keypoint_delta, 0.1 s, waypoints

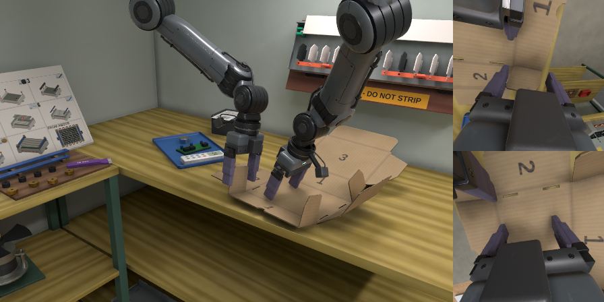R 149 493 1036, -26 93 27, 72 0 70, 93. L 34 460 1025, -13 98 -13, -71 -18 -68, 80. Base. Camera 512, 0 35 94, 100 0 0

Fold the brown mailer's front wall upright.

R499507500497499496504500502 L481488485536523532532486528 B500500500
